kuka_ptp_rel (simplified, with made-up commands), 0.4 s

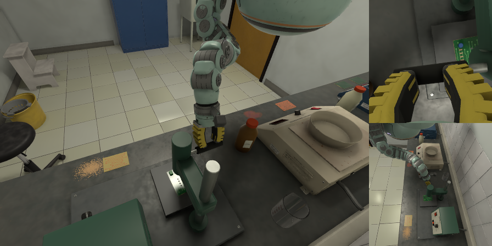R joints -72 8 -31 22 -44 -34 -54, 147 417 224, -22 26 -94, 76 65 0, 30. Torso joints 780. Camera 136 770 640, 18 -68 -71, -96 -28 3

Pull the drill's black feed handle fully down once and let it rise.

PTP_REL {A1 -7.44, A2 -1.06, A3 1.18, A4 5.41, A5 -3.74, A6 -3.55, A7 -10.23}
GRIP(65.7)
